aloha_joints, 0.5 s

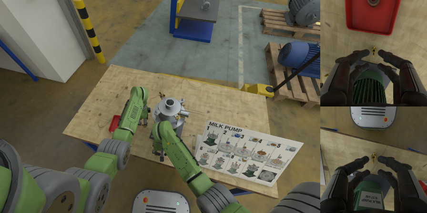R joints -37 -18 45 64 144 112 87, 366 20 819, -1 -1 -100, -7 100 -1, 18, tips 18 -17 147, 18 17 146, -18 17 146, -18 -17 146. L joints -5 12 25 51 145 108 -25, 543 154 820, -1 0 -100, 100 7 -1, 18, tips 18 17 146, 18 -17 146, -18 -17 146, -18 17 146. Torso joints 810. Base. Head 6 56. Camera 104 8 1645, 56 5 -83, 10 -100 0
[-0.095, 0.204, 0.437, 0.898, 2.538, 1.885, -0.434, 0.14, 0.018, 0.017, 0.146, 0.018, -0.017, 0.146, -0.018, -0.017, 0.146, -0.018, 0.017, 0.146, -0.652, -0.321, 0.785, 1.122, 2.507, 1.948, 1.514, 0.14, 0.018, -0.017, 0.147, 0.018, 0.017, 0.146, -0.018, 0.017, 0.146, -0.018, -0.017, 0.146, 0.810, 0.000, 0.000, 0.000, 0.097, 0.975]

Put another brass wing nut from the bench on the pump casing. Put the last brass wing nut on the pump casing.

[-0.096, 0.225, 0.390, 0.874, 2.576, 1.802, -0.395, 0.14, 0.018, 0.017, 0.146, 0.018, -0.018, 0.147, -0.018, -0.017, 0.146, -0.018, 0.017, 0.146, -0.650, -0.300, 0.735, 1.108, 2.547, 1.872, 1.553, 0.14, 0.018, -0.018, 0.147, 0.018, 0.017, 0.147, -0.018, 0.018, 0.147, -0.018, -0.017, 0.146, 0.810, 0.000, 0.000, 0.000, 0.096, 0.975]
